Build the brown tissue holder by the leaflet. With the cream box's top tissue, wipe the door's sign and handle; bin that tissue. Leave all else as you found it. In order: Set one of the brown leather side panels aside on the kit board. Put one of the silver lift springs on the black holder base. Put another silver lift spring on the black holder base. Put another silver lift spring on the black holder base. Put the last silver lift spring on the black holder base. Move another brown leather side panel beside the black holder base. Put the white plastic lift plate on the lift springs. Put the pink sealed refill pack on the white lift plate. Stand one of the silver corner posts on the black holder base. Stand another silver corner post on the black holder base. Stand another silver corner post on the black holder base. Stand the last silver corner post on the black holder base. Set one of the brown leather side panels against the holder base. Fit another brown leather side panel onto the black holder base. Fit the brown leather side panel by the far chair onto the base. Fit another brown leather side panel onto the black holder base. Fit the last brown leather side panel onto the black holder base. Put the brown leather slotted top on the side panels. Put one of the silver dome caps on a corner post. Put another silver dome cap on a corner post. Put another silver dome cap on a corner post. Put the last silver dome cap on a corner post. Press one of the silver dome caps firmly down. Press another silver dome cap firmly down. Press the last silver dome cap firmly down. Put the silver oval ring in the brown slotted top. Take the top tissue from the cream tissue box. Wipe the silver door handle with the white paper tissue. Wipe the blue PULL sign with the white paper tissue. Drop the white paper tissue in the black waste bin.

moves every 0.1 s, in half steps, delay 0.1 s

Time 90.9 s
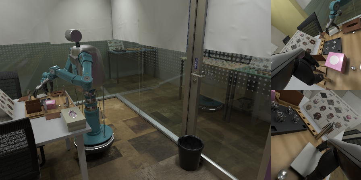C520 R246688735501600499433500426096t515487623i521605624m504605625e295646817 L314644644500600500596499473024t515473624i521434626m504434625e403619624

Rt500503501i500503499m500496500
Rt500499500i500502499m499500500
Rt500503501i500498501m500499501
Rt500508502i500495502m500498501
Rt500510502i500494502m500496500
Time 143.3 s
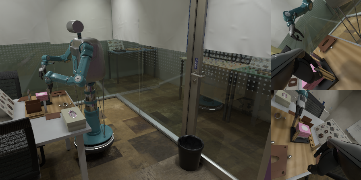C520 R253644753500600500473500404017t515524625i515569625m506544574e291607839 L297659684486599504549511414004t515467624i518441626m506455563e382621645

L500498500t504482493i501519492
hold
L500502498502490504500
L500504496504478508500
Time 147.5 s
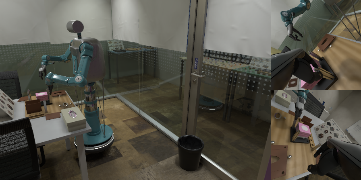C520 R253644753500600500473500404017t515524625i515569625m506544574e291607839 L297662683483598503549511413005t515468624i516440625m507455563e384622646

L484504505497500488500
L480506505495500484500
L480508505495500484500
L486506505497500488500
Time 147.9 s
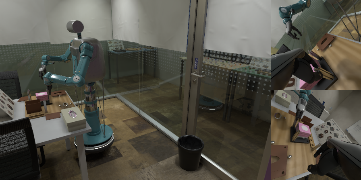C520 R253644753500600500473500404017t515524625i515569625m506544574e291607839 L295663684490599501549506413005t515468624i516440625m507455563e378621647

L492504502498500492500
hold
L498500500
hold
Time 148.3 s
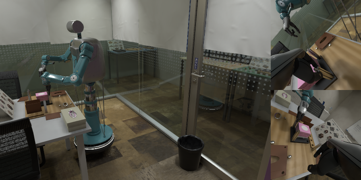C520 R253644753500600500473500404017t515524625i515569625m506544574e291607839 L293664684496600499549501413005t515468624i516440625m507455563e373621648

hold
Lt500493498i501507498
Lt500497499i500503499
Lt500501500i500499500
Lt500501500i500499500
Lt500502500i500498500
Lt500502500i500498500
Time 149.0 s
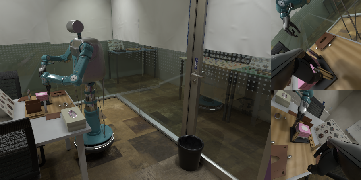C520 R253644753500600500473500404017t515524625i515569625m506544574e291607839 L293664684496600499549501413008t515470624i516438625m507455563e373621648

Lt500505500i499495500
Lt500506500i499493500m500499503
Li500494500m500501506
Lt500502500m500501504
Lm500501507
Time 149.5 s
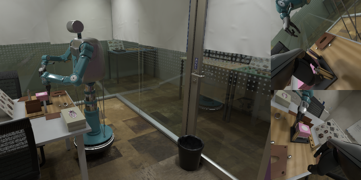C520 R253644753500600500473500404017t515524625i515569625m506544574e291607839 L293664684496600499549501413017t515475624i515432625m507455566e373621648

hold
Lm500500505
hold
hold
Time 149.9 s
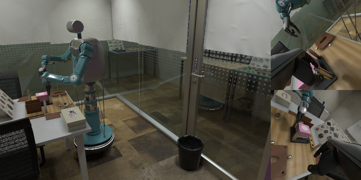C520 R253644753500600500473500404017t515524625i515569625m506544574e291607839 L293664684496600499549501413017t515476624i515430625m507456573e373621648

R493490486t500499500i500501500 L500476500m500500501
R484484469 L502452498500498500500
R473498441 L509442481502490500500
R464516422 L520446461502478498500
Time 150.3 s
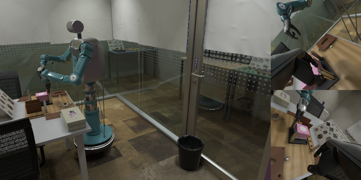C520 R250643749500600500473500404018t515524625i515570625m506544574e289608836 L293658684496600499551501414017t515476624i515430625m507456574e373620647

R457526412500498500500 L532458434502464498500
R457528410 L543472415502454498500
R457528408 L549480405502448498500
R457528408 L549480405502448498500e585482475
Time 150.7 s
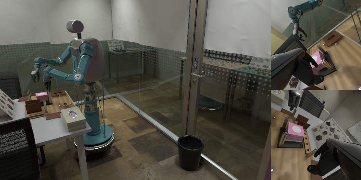C520 R240649728501600500474500403018t515524625i515570625m506544574e281614811 L302649666498600500576502435017t515476624i515430625m507456574e388616638

R457528412 L549480407502448498500
R459526418 L545482411500450496500
R468526434500498502500 L538486424500458496500
R477526451 L529488442500468498500
